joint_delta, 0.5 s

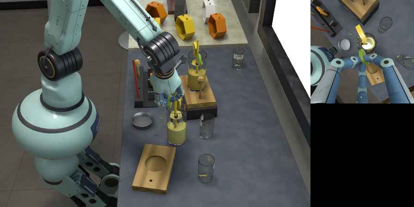R joints 41 10 105 24 71 20, 345 -199 222, 7 34 -94, 31 -90 -31, 7, tips 0 -11 146, 12 6 146, -8 5 146. Torso joints 272. Base. Camera 306 -1176 997, 0 78 -63, 100 -3 -4

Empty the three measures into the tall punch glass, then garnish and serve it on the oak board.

R491522469504498516493t500502499i493497497m506499497 B500500500
